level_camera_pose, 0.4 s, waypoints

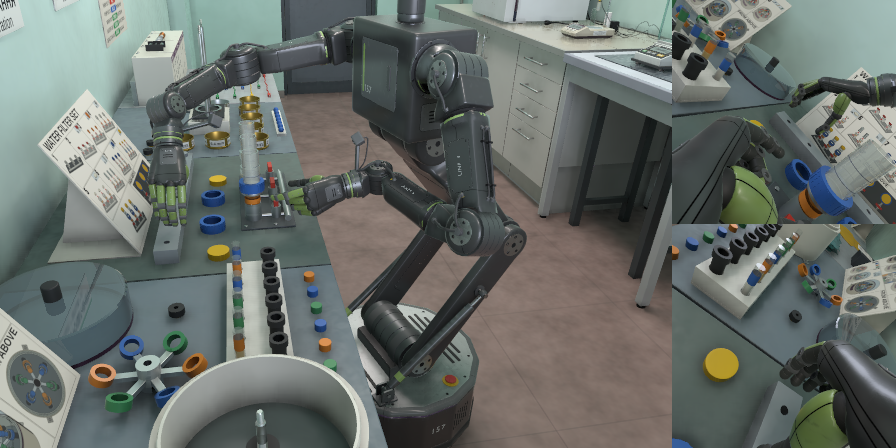R -330 536 1064, 0 100 0, 17 0 -98, 70, tips 15 4 125, 21 89 126, 4 90 126, -13 90 122, -28 91 109. L -117 533 1165, -88 22 42, 43 -1 90, 46, tips 15 -5 124, 15 -88 126, 6 -43 74, -10 -40 66, -22 -39 59. Base. Camera 1409, 0 47 88, 100 -1 0
R417634516500600500517500402070t500500500i500500500m500500500r500500500l500500500 L471633541412522542543499590046t500500500i500500500m500500500r500500500l500500500 B500500500

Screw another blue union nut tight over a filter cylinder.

R418634517500600500517500401070l500501500 L471633542412522542543500591046l501501499 B451458499
